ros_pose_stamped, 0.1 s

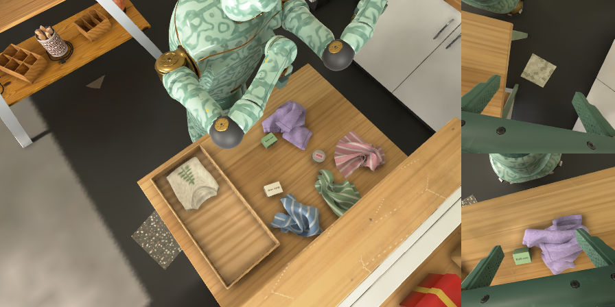R 348 15 165, 0 0 -100, 0 100 0, 110. L 357 435 221, 0 0 -100, 0 100 0, 110. Base. Camera 699 -430 1011, -28 20 -94, 61 79 -1
right_pose: {position: {x: 0.3484, y: 0.0154, z: 0.1649}, orientation: {x: -0.001, y: -1.000, z: 0.000, w: 0.002}}
right_gripper: {position: 0.1100}
left_pose: {position: {x: 0.3568, y: 0.4349, z: 0.2215}, orientation: {x: 0.000, y: -1.000, z: -0.001, w: 0.000}}
left_gripper: {position: 0.1100}
base: {forward: 0.0000, left: 0.0000, turn_left: 0.000}

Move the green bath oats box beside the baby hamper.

right_pose: {position: {x: 0.3561, y: 0.0101, z: 0.1594}, orientation: {x: -0.001, y: -1.000, z: 0.000, w: 0.002}}
right_gripper: {position: 0.1030}
left_pose: {position: {x: 0.3568, y: 0.4351, z: 0.2214}, orientation: {x: 0.000, y: -1.000, z: 0.000, w: 0.000}}
base: {forward: 0.0001, left: 0.0000, turn_left: 0.000}
